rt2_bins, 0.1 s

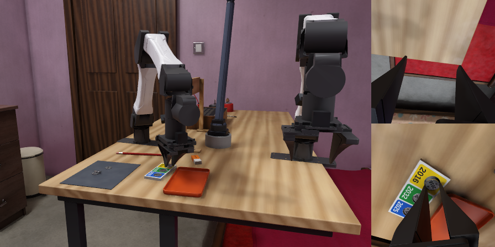R 303 -76 22, -2 -2 -100, -71 70 0, 19. L 396 296 111, 0 2 -100, -6 100 2, 75. Camera 1033 237 304, -92 -33 -20, -34 94 0

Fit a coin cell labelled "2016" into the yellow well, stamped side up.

0 128 128 127 128 128 128 194 128 128 128 128 128 128 0
